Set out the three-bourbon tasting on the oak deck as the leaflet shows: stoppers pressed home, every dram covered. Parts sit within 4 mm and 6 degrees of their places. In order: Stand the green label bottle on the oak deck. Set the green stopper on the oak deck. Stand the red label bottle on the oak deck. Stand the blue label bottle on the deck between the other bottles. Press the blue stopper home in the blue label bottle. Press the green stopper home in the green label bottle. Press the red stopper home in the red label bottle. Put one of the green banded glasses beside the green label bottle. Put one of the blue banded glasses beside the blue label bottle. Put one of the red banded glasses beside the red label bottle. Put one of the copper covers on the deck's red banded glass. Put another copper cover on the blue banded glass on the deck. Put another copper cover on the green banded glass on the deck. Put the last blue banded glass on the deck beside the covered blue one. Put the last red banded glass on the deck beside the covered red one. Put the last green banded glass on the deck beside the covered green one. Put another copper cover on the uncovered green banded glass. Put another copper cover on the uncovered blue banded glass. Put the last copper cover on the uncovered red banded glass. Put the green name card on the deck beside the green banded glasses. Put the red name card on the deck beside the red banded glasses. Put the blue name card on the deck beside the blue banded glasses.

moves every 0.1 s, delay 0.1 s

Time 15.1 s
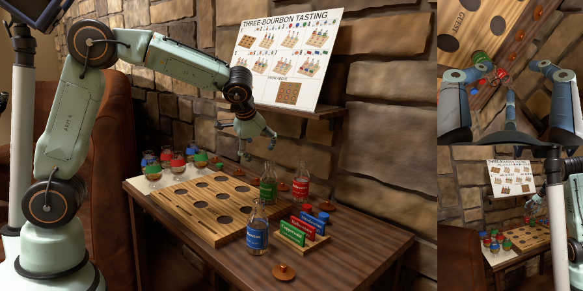C517 R527573477522580555555443561071t500457647i538522646m463522646e432497427

R481516537513491508500
R482517535513491509500
R483518534513492510500
R484520535513493511500
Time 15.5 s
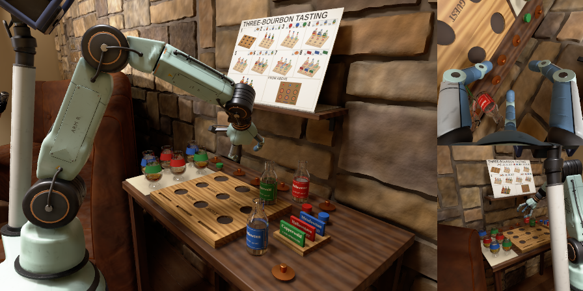C517 R518580493504570571555439557071t500457647i538522646m463522646e439501430

R483523537512493512500
R483523538510493512500
R483524541509493512500
R484525543506493512500
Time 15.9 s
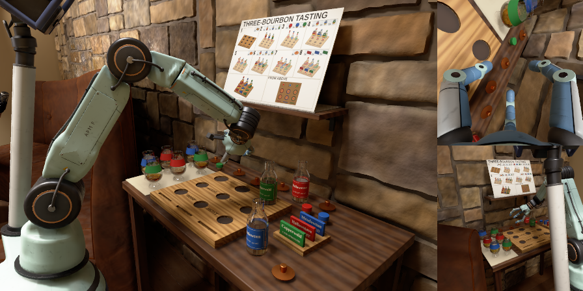C517 R510589510485557581560441554071t500457647i538522646m463522646e450508436

R484526544502494511500
R486524543498494509500
R487524545496494507500
R491522545494494505500
